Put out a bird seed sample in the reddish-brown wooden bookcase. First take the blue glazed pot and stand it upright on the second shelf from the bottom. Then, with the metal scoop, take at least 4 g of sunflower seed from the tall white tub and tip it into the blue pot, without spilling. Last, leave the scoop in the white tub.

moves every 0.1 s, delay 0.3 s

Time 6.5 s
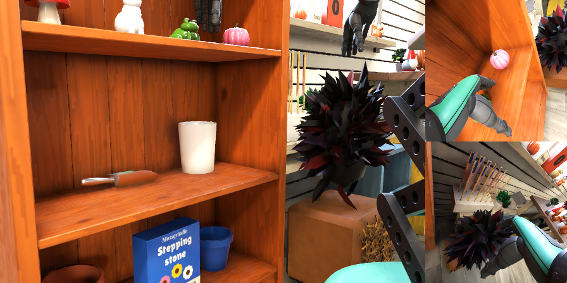C508 R601471519501600501502499600096t515488623i521606624m504606625r487607622l472604602e684407491 L499458483499600500498500400096t515512623i521394624m504394625r487393622l472396602e505449385

hold
L502501496502501499500
L504502491504502499500
L507504483508504498500
L510506476512505497500
L513508471515506496500
L514509470515507495500
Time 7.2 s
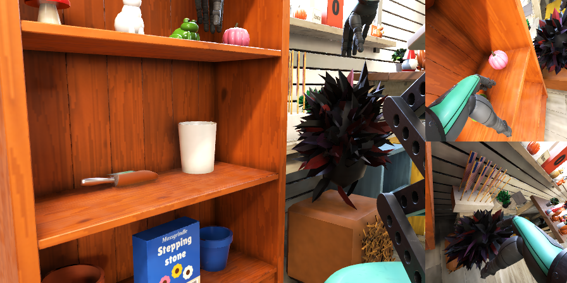C508 R601471519501600500502499600096t515488623i521606624m504606625r487607622l472604602e684408491 L500459481500600505496505400096t515512623i521394624m504394625r487393622l472396602e508451383

L514508469514507495500
L514506467512507495500
L515503462509507495500
L517499458504507496500
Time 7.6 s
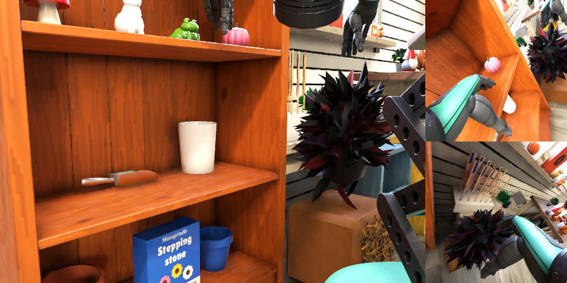C508 R601471519501600500502499600096t515488623i521606624m504606625r487607622l472604602e684408491 L506462470507596526488526404096t515512623i521394624m504394625r487393622l472396602e529464373

L515497462501507497500
L511497471499505497500
L507498483499503498500
L503499493
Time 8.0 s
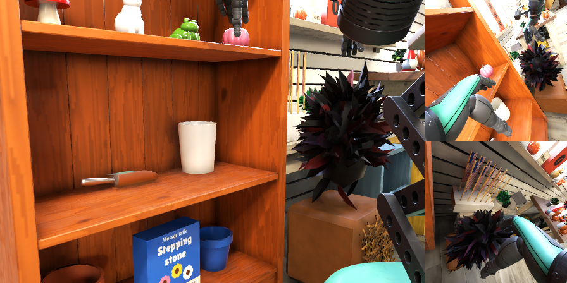C508 R601471519501600501502499600096t515488623i521606624m504606625r487607622l472604602e684408491 L514463454515592535481538410096t515512623i521394624m504394625r487393622l472396602e551470368

hold
hold
hold
R500498500 L500501500
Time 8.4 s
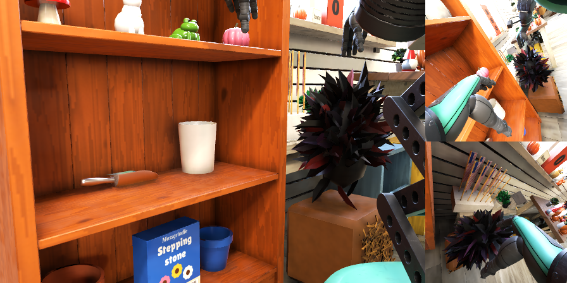C508 R601471519501600501502499600096t515488623i521606624m504606625r487607622l472604602e684408491 L516462448518592535478538410096t515512623i521394624m504394625r487393622l472396602e557469367

Re501503501 L500505500e499505502
R501498500e502507503 L500510500499500500500e500511504
Re503512505 L500514501e500516505
R500497500e502513506 L500515501e500518505
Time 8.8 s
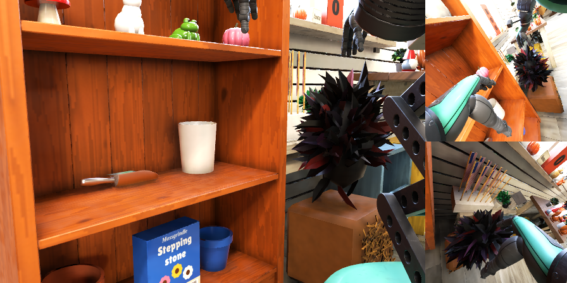C508 R601471519501600501502499600096t515488623i521606624m504606625r487607622l472604602e684407491 L516463448518592534478538410096t515512623i521394624m504394625r487393622l472396602e556469367

Re501516507 L500517500e501520506
Re501516507 L500518500e502521507
R500498500e501516507 L500518499e502521507
R500500500e500516507 L500516499e501520506
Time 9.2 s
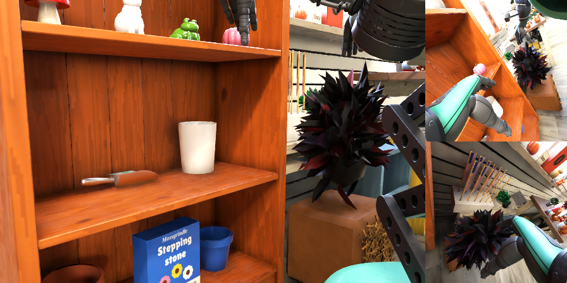C508 R601471519500600500502500600096t515488623i521606624m504606625r487607622l472604602e685412493 L516469448518593533478537410096t515512623i521394624m504394625r487393622l472396602e557475368

Re500515507 L500514500e500518505
R500500500 L500510500e500514505
L500506499e500511505
L499502498501500500500
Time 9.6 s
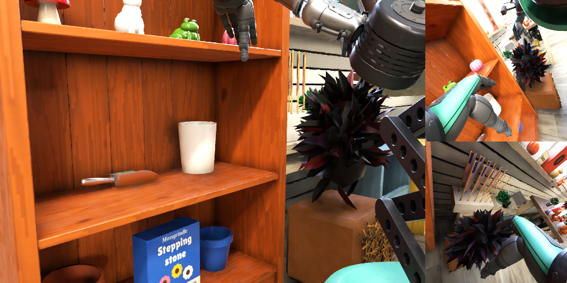C508 R601471519501600501502499600096t515488623i521606624m504606625r487607622l472604602e686419496 L516477448518593533478537410096t515512623i521394624m504394625r487393622l472396602e558484371

L500501499
hold
hold
hold
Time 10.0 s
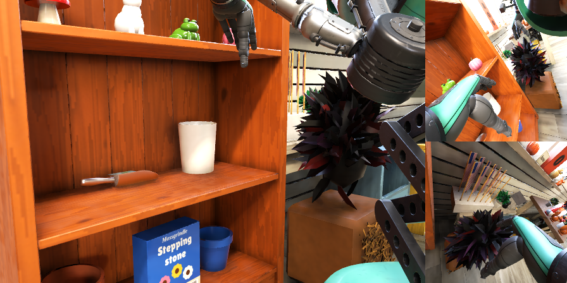C508 R601471519501600501502499600096t515488623i521606624m504606625r487607622l472604602e686422498 L516479447518592534478538410096t515512623i521394624m504394625r487393622l472396602e558489373

L500506502498500500500t500498501i500502501m500502500r500502500l500501501e498507506
L501514504495500500500t500496501i500507501m500508500r500508500l500505503e498515513
L502525509492500501500t500492501i500504501m500505500r500505500l500507504e500520519
L502535512489499502500t500490501i500506500m500506500r500506500l500508504e503516516
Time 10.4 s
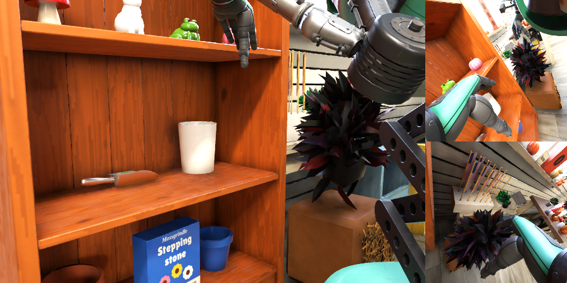C508 R601471519501600501502499600096t515488623i521606624m504606625r487607622l472604602e686422498 L516480447518592534478538410096t515512623i521394624m504394625r487393622l472396602e558489373

L502543514486499503500t500494500i500505500m500505500r500505500l500504502e504501500
L502548516484499503500t500494500i500507500m500507500r500507500l501505502e498482482
L503550516484499503500t500495500i500510500m500511500r500511500e490471475
L503550515484499503500t500493500i500512500m500512500r500512500l500506502e484480485
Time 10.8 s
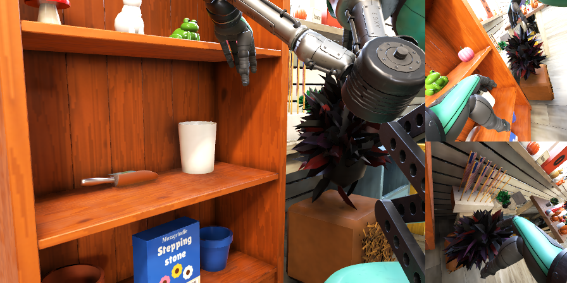C508 R601471519501600501502499600096t515488623i521606624m504606625r487607622l472604602e686422498 L517492451517596521478525406086t515502625i521402625m504401625r488401622l472404606e558496380

L503550515484499504500t500489500i500511500m500512500r500512500l500509502
L502547515486499504500t500495500i500501500m500501500r500505500l500506501e476495501
L501529509491499502500t500482499i500507500m500503500r500503500l500505500e474483493
L500510502497499501500t500498500i500502500m500502500e476470486
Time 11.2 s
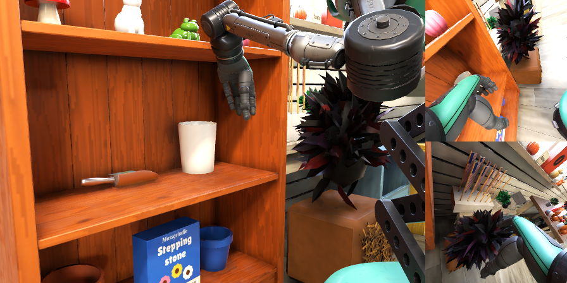C508 R601471519501600501502499600096t515488623i521606624m504606625r487607622l472604602e686422497 L517514457513599497479500402066t515495624i521415625m504414625r488414622l472409609e554488373

Lt500495500i500504500l500502500e478463484
Lt500504500i500499500e479462486
Le479462489
Le478461494
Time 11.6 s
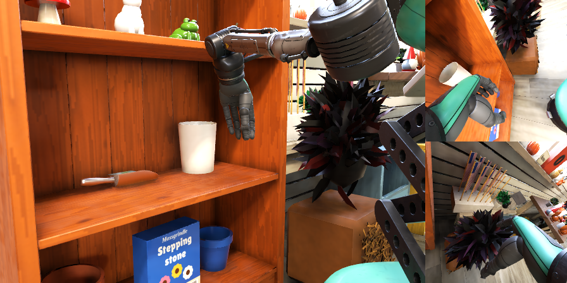C508 R601471519501600501502499600096t515488623i521606624m504606625r487607622l472604602e686422498 L518525460511598486480488403050t515484624i521420626m504418625r488418622l472416609e543481371

L500500499t499500500i500501500e479461497
L501513503496499501500t500499500i500501500r500504500l500504500
L502534510490499502500t500490499i500505499m500503499
L504547513489500503500t500498500i500503500m500503500r500502500l500502500
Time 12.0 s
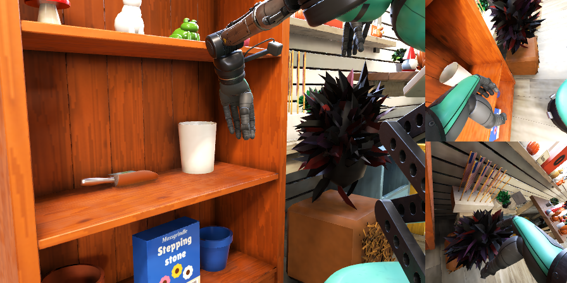C508 R601471519501600501502499600096t515488623i521606624m504606625r487607622l472604602e686422498 L518524460511598486480489403052t515486624i521419626m504419625r488418622l473417609e534465366

L506550509492501504500t500494500i500504500m500502500r500502500l500501500
L510549503499503506500t501486497i500508499m500505499r500501500
L514549498507505507500t500502500i500499500m500502500
L516548495511505507500i500497500
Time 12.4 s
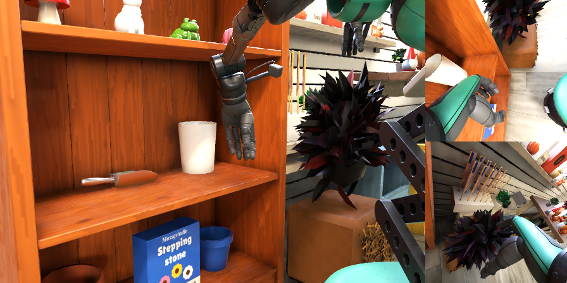C508 R601471519501600501502499600096t515488623i521606624m504606625r487607622l472604602e686423498 L519537463509596475481477405044t515481624i521423625m504421625r488422622l473420609e521462373

L516546494513504506500
L514544499514501503500
L510541505513497500500
L506538511512493496500
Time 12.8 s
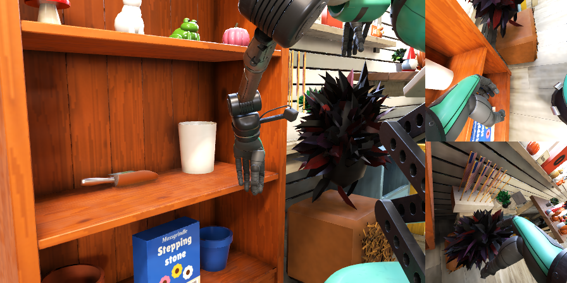C508 R601471519501600501502499600096t515488623i521606624m504606625r487607622l472604602e686422498 L524561463498598482477482404043t515481624i521424625m504424625r488422622l473421609e521470375

L503536515512490493500
L502535517512489492500
L503535517511489491500
L500535516510488492500e457506555
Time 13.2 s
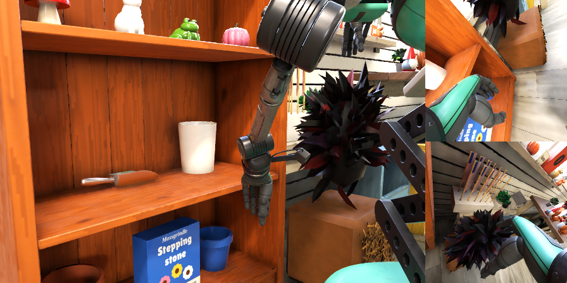C508 R601471519501600501502499600096t515488623i521606624m504606625r487607622l472604602e686423498 L528579467500600501483501401045t515483624i521423625m504423625r488422622l473421609e527478376

L496535516510487493500e478516549
L497532518511488493500e500526537
L496529520511489494500e514531527
L492522525509489498500e521530519
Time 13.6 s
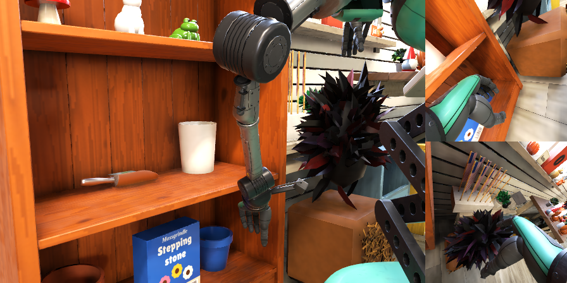C508 R601471519501600501502499600096t515488623i521606624m504606625r487607622l472604602e686422498 L528595475510598518502518402045t515483624i521423625m504423625r488422622l473421609e513482394

L485515529507487502500e523526514
L476508534505486506500e523522511
L471503537504486510500
L470500537503487511500
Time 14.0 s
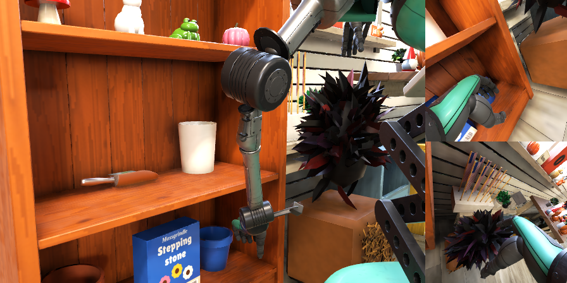C508 R601471519501600501502499600096t515488623i521606624m504606625r487607622l472604602e686422498 L525605486511593535520532407045t515483624i521423625m504423625r488422622l473421609e516494407

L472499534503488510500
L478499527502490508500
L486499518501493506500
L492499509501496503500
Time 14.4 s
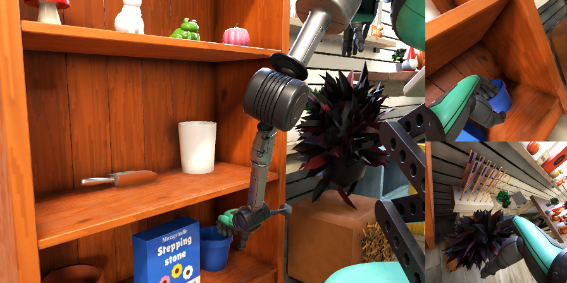C508 R601471519501600501502499600096t515488623i521606624m504606625r487607622l472604602e686422498 L512607502492591541533541415045t515483624i521423625m504423625r488422622l473421609e526503413

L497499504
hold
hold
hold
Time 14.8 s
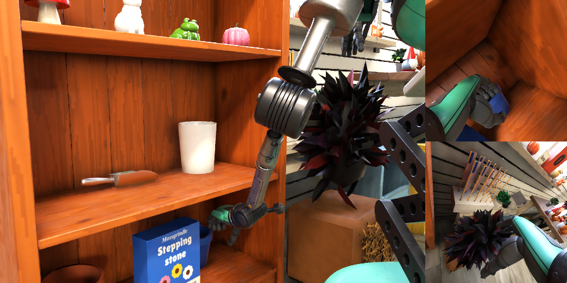C508 R601471519501600501502499600096t515488623i521606624m504606625r487607622l472604602e686422498 L505606508482589541537545419045t515483624i521423625m504423625r488422622l473421609e531508419

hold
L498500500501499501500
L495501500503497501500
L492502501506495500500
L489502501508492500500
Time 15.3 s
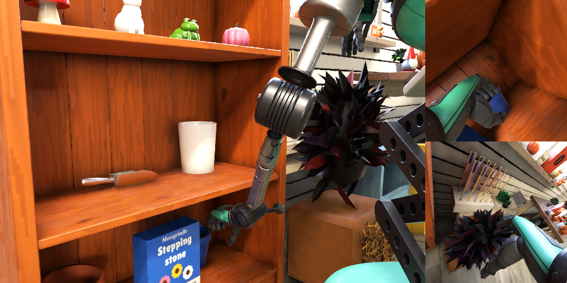C508 R601471519501600501502499600096t515488623i521606624m504606625r487607622l472604602e686422498 L506606508482589541537545419045t515483624i521423625m504423625r488422622l473421609e531508419

L485502503508491502500
L483503505506490503500
L481502509504490504500
L481502510501490504500
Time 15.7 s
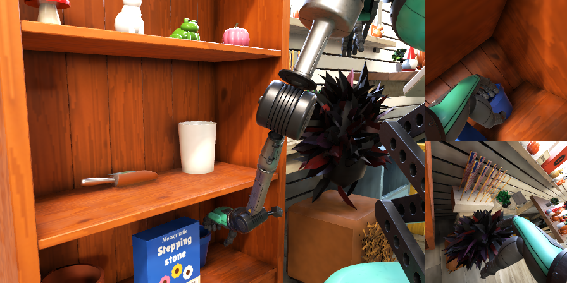C508 R601471519501600501502499600096t515488623i521606624m504606625r487607622l472604602e686422498 L503607509479586546541550424045t515483624i521423625m504423625r488422622l473421609e533509423

L485501509499492504500
L491501506498495503500
L495500503
hold
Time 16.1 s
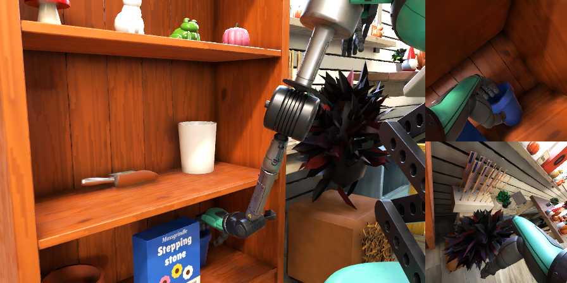C508 R601471519501600501502499600096t515488623i521606624m504606625r487607622l472604602e686422498 L494608512467581548550558436045t515483624i521423625m504423625r488422622l473421609e538511435

hold
hold
L500501500499500499500
L499503500498500498500
L498506501496500497500
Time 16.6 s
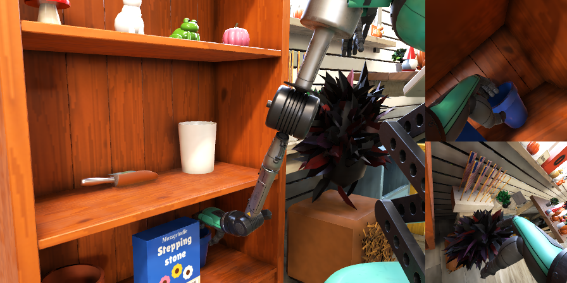C508 R601471519501600501502499600096t515488623i521606624m504606625r487607622l472604602e686422498 L491608513463581545551558437045t515483624i521423625m504423625r488422622l473421609e539511440

L498509502494501495500
L498510502493501494500
L498510502493501495500
L498507501494500496500
